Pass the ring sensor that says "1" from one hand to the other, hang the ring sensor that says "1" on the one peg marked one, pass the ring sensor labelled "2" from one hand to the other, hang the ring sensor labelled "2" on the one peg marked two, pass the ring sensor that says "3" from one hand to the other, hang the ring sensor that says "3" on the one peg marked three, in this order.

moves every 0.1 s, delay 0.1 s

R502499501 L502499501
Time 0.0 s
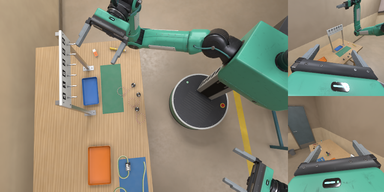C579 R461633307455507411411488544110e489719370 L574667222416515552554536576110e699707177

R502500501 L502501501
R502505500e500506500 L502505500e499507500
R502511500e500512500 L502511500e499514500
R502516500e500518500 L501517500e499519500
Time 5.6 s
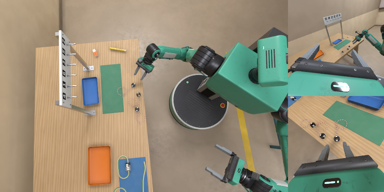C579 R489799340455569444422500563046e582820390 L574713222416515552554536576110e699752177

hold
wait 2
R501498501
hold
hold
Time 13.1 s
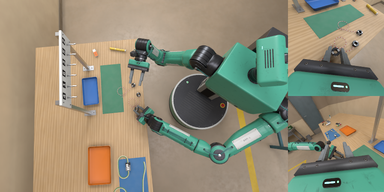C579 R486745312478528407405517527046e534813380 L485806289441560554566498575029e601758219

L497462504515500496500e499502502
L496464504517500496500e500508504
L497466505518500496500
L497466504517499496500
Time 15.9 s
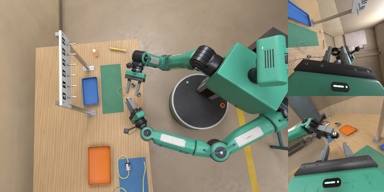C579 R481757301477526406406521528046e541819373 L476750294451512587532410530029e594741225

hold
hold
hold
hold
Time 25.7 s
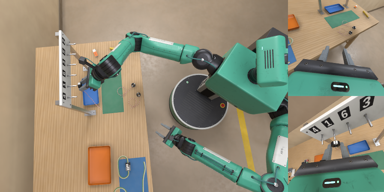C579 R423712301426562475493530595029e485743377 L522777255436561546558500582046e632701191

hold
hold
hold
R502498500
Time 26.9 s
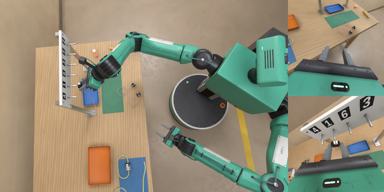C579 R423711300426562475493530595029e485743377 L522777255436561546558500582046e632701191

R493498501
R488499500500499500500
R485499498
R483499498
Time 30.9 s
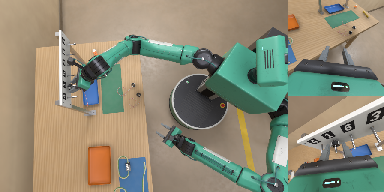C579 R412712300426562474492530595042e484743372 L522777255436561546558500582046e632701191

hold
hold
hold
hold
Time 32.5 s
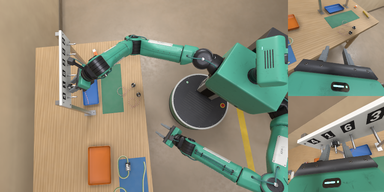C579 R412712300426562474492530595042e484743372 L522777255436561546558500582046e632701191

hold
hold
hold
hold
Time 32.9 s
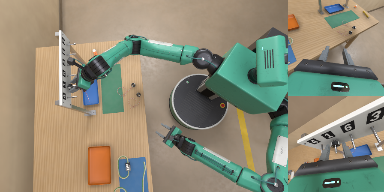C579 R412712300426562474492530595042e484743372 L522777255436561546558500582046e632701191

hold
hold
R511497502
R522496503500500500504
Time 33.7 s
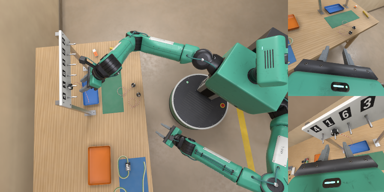C579 R426711300426562472489529595046e485742378 L522777255436561546558500582046e632701191

R533518488504484502500
R532519487504483502500
R531517488504483502500e522459545
R531516488504483502500e529436546
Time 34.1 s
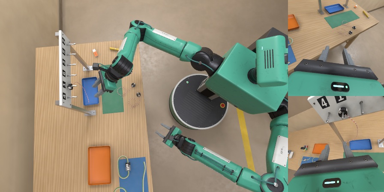C579 R440720295432561459466523591046e491738392 L522777255436561546558500582046e632701191

R532518489504483502500
R533522490504482502500
R532526493504482502500
R531529497504482501500
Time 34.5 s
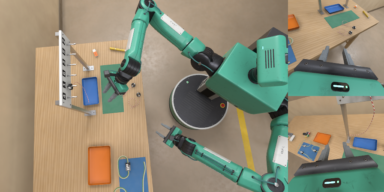C579 R453729291442562448444516581046e503715408 L522777255436561546558500582046e632701191

R532533501503483501500 L501499501
R532536505503483502500
R531539510504484502500
R528541513504486502500
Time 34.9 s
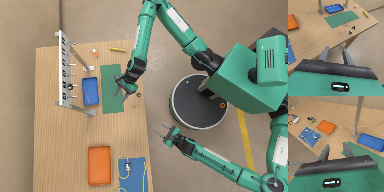C579 R466744292455564438425510565046e513705416 L522777255436561546558500582046e632701191

R524542516503487501500
R521542518503488501500
R520542520503490501500
R520542521503491501500
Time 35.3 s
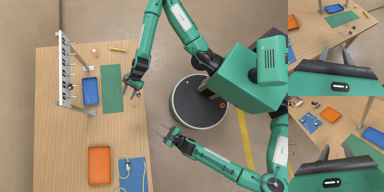C579 R476762299465566433414505550046e522699421 L522777255436561546558500582046e632701191

R519542523502491501500e507491500
R518542523502491501500e503493499
R518542523503491501500e500498499
R518543522503491501500e497504500
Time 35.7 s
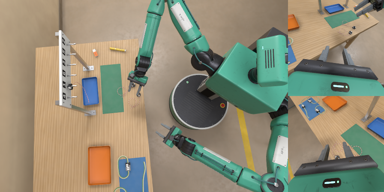C579 R484781308473567431408503539046e526695422 L522777255436561546558500582046e632701191

R516544519503492501500e493515502
R514545515502493501500e490525503
R509539506501495501500e488533502
R504531497501498500500
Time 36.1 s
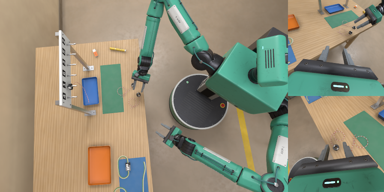C579 R490800316480569430404500528046e524702423 L522777255436561546558500582046e632701191

R502517494
R501506497
hold
hold
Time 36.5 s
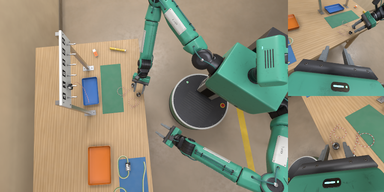C579 R490807314481569431404500527046e521712424 L522777255436561546558500582046e632701191

R502503497
R502507493
R501511492
R500513493
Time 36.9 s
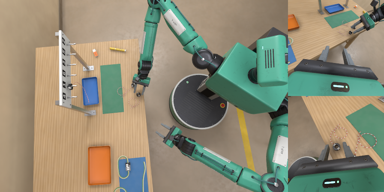C579 R490809312481569431404500527046e520715424 L522777255436561546558500582046e632701191

R501511495
R501507497
R501504499
hold
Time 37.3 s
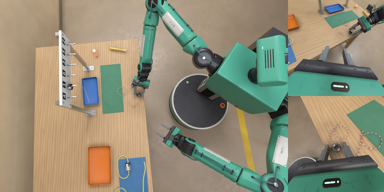C579 R490813310481569431404500527046e517721423 L522777255436561546558500582046e632701191

hold
R502498500500500500476
hold
hold
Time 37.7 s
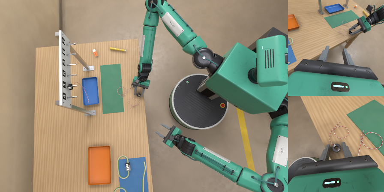C579 R490813310481569431404500527030e517722423 L522777255436561546558500582046e632701191

hold
R501500499
R501500495
R502500488500500500490
R502500478500501500500
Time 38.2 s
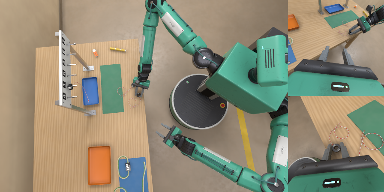C579 R490813309481569431404500527029e517723423 L522777255436561546558500582046e632701191

R502500470
R502499463500501500500
R502499461500502500500
R502499459
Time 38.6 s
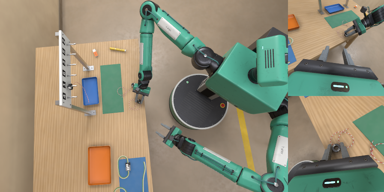C579 R491814295480570431404500528029e509730417 L522777255436561546558500582046e632701191

R503498460500502501500
R503498460
R502499461500502500500
R502498460
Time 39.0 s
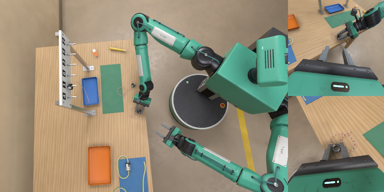C579 R491814278478570432405500531029e496734401 L522777255436561546558500582046e632701191

R503498460499502500500
R503498461
R503498461500502501500
R502498464e486503458
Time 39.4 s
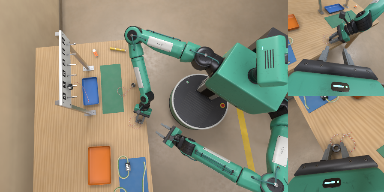C579 R492814261476569432406500533029e487736383 L522777255436561546558500582046e632701191

R502499469500501500500e489499463
R502498478
R502498485
R502498492
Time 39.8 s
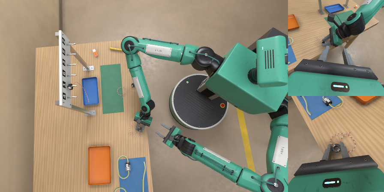C579 R492814249475570433406500534029e482736368 L522777254436561546558500582046e632701191

R501499497500501500517
R501499499
hold
hold
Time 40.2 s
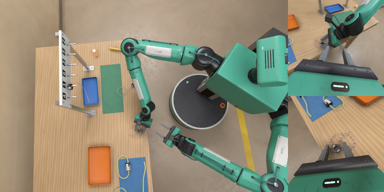C579 R492814247475570433406500535046e482736366 L522777255436561546558500582046e632701191

R501498501
R501493501
R501486503
R499482518500502500500
R497480535500504501500
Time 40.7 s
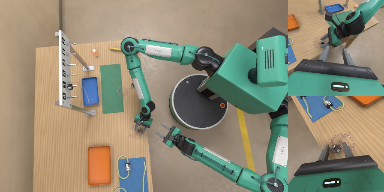C579 R492811247475570433406500535046e482736367 L522777255436561546558500582046e632701191

R496481547500505500500
R496482550499505500500
R495484552500505500500
R495487552500505500500
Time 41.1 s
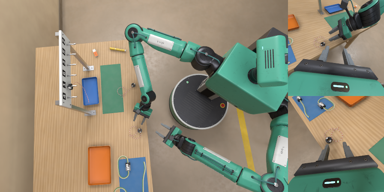C579 R490803265470569434409500542046e489733388 L522777255436561546558500582046e632701191

R495490553500506500500
R495494554500506500500e541500552
R495498554500506500500e544500549
R495501554500506500500e546498545
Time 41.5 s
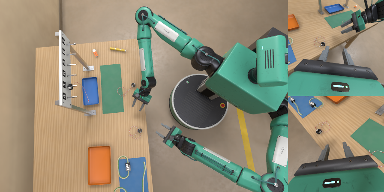C579 R487799288465569437413500549046e505732412 L522777255436561546558500582046e632701191

R494505554501506500500e546495539
R494509553501506500500
R494511553500506500500
R495511551500505500500
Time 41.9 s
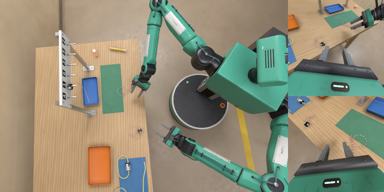C579 R484801311459570441418500557046e525731430 L522777255436561546558500582046e632701191

R496509543500504500500
R497507532500504500500
R499503517
hold
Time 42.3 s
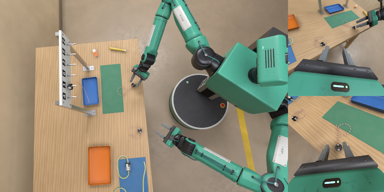C579 R482806330456569443422500562046e540726437 L522777255436561546558500582046e632701191

hold
R501499500
hold
hold
R501499500
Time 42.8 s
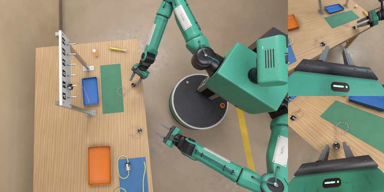C579 R482806331455570444422500562046e541725438 L522777255436561546558500582046e632701191

R501500500
hold
hold
hold
R499502497
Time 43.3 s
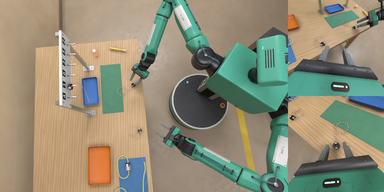C579 R482806331455570444422500562046e541726438 L522777255436561546558500582046e632701191

R497506494
R497511492
R497513493
R498511496
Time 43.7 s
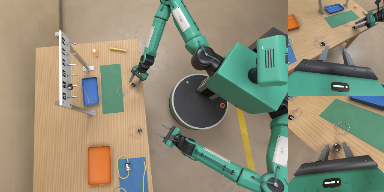C579 R480810328455570444422500562046e538729437 L522777255436561546558500582046e632701191

R500507498
R501503499
hold
hold
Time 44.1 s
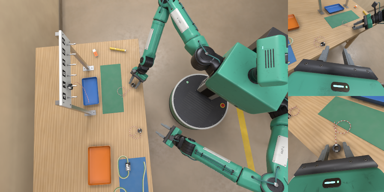C579 R479813327455569444422500562046e536733436 L522777255436561546558500582046e632701191

R501499501500500500476
hold
hold
hold
R502499499
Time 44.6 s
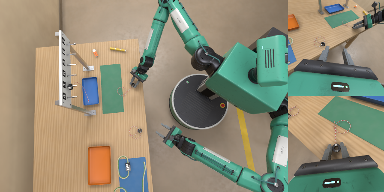C579 R479813328455570444422500562029e536733436 L522777255436561546558500582046e632701191

R503499494500498501500
R504499488500495501490
R505499481500491500500
R507499474500488500500
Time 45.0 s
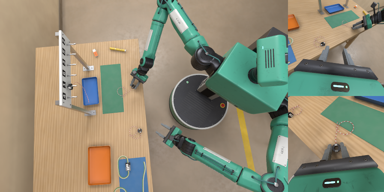C579 R480813324458569442419500558029e534733435 L522777255436561546558500582046e632701191

R508499468500486500500
R509499465500485500500
R509499464500485500500
R509498464500485500500
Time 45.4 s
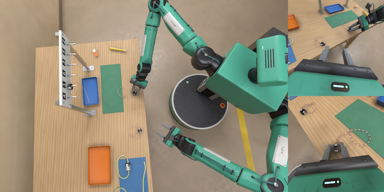C579 R483813310471569434408500540029e521729427 L522777255436561546558500582046e632701191

R509498464500485500500
R510498465500484500500
R510498465500484500500
R509499466500485501500
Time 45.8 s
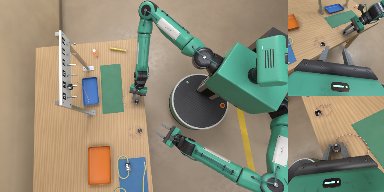C579 R487813295487570429402500518029e508727415 L522777255436561546558500582046e632701191

R509499469500486501500
R508498474500488500500
R506498480500491500500
R505498486500494500500
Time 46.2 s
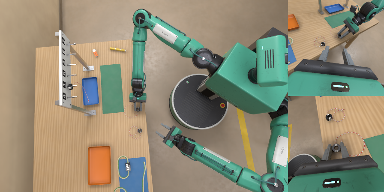C579 R490813282501570428400500499029e499731405 L522777255436561546558500582046e632701191

R504499493500496500500
R503499497500498500517
hold
hold
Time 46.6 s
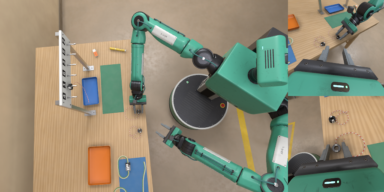C579 R491813279505570428400500494046e497732402 L522777255436561546558500582046e632701191

hold
R501497500
R501493500
R502487501
R502477509
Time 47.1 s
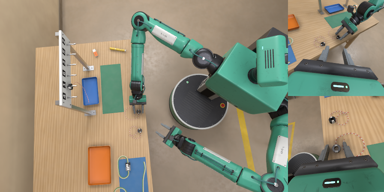C579 R491812279504570428400500494046e497732402 L522777255436561546558500582046e632701191

R502469517
R502469519
R502476516
R501487508
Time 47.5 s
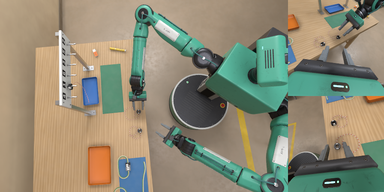C579 R491801285504570429400500494046e503727410 L522777255436561546558500582046e632701191

R501496502
hold
hold
R499487499496502500500 L494506508
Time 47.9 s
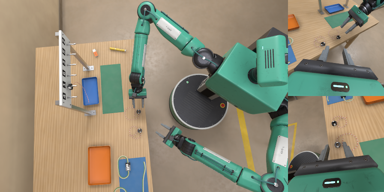C579 R491798287504570429400500494046e505726412 L522777254436561546558500582046e632701191

R497474497492505500500 L485514516e475505515
R495461495488507500500 L476523524500501500500e465511521
R493453493485508500500 L471527528e460520524
R492449492484509500500 L469530530499501500500
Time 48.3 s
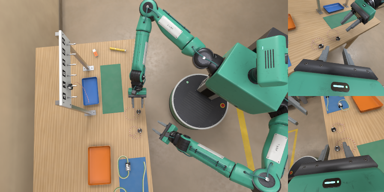C579 R489789286500562422400500500046e509725416 L515783261436561546558500581046e623703197

R493448492483509500500e512500512 L469530530
R493448492483509500500e510502510 L468530530
R493449493484509500500e507500506 L469529529500500501500
R494457494487508500500 L474524524
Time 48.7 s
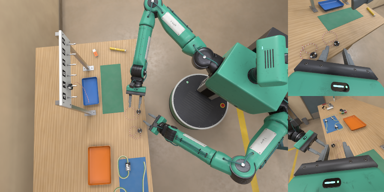C579 R485767282488542410401502514046e514724421 L501796274437562547559500580046e607715208

R497468495490506500500 L482517518
R500482497494503500500 L491509510
hold
L501499499500501500500
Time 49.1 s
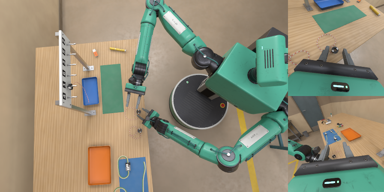C579 R483754281481528406403505522046e516725422 L492804282437561547560500580046e599725216

R502499500 L502498500500501500500
hold
hold
L499502502
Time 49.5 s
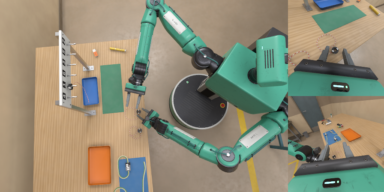C579 R483753281480528406403505522046e516725422 L492804282437561548560500580046e599726216

L497506503
L495510505
L493513506
L495512505
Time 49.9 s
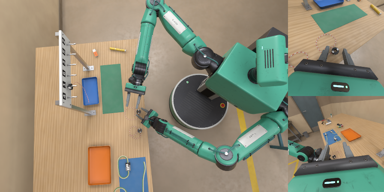C579 R483753281480528406403505522046e516725422 L491807283437561548560500580046e598729217

L498511503
L499508502
L500506502
hold
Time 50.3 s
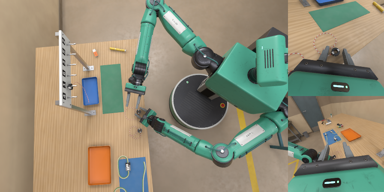C579 R483753281481528406403505522046e516725422 L489812285437561548560500580046e597735220

hold
L502499500500500500476
hold
hold
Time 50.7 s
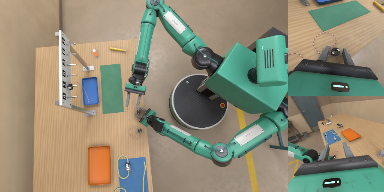C579 R483753281481528406403505522046e516725422 L488813285437561548560500580040e597736220

hold
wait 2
L501489500500500500490
L501479497501499500500
L503471486506499498500
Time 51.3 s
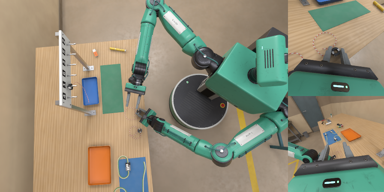C579 R483753281481528406403505522046e516725422 L488812285437561548560500580029e597735220

L506467475512499496500
L507467464516498494500
L507469461517497493500
L506471464518497493500e521518480
